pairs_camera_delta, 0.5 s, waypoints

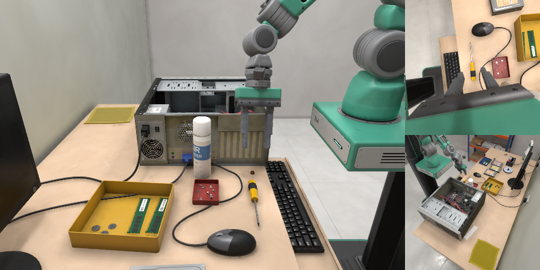R 140 22 783, -2 100 8, -100 -1 -8, 48. Camera 497, -1 -90 -43

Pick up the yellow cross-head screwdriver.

position x=+0 y=+31 z=+14 rotation rx=-3.6 ry=+7.8 rz=+0.3
